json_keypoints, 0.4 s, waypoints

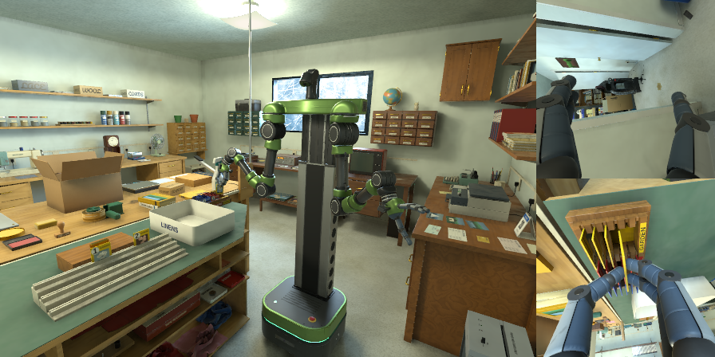R 171 -594 129, 40 11 -91, -5 99 9, 0, tips 0 -8 144, 12 7 146, -12 7 146. L 368 637 196, 55 78 -31, -18 -25 -95, 126, tips 0 75 145, 12 -74 147, -12 -74 147. Base. Camera 1475 771 587, -79 -58 -22, -59 80 1
{"right": {"points": [122.7, -607.0, 237.7, 171.3, -604.1, 127.6, 170.2, -584.2, 129.5], "thumb": [0.0, -8.4, 144.5], "index": [11.5, 6.8, 146.2], "middle": [-11.5, 7.5, 145.9]}, "left": {"points": [302.9, 543.2, 233.4, 355.4, 618.2, 126.9, 381.4, 655.1, 265.8], "thumb": [0.0, 75.2, 145.4], "index": [11.5, -74.1, 146.5], "middle": [-11.5, -74.1, 146.5]}, "base": [0.0, 0.0, 0.000]}

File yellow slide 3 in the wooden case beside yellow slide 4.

{"right": {"points": [121.0, -608.9, 222.4, 170.4, -606.5, 112.6, 169.3, -586.6, 114.4], "thumb": [0.0, -0.4, 141.1], "index": [11.5, 0.4, 143.2], "middle": [-11.5, 1.2, 143.2]}, "left": {"points": [302.9, 543.0, 233.7, 355.3, 618.0, 127.0, 381.3, 655.0, 265.9]}, "base": [0.1, 0.0, 0.000]}
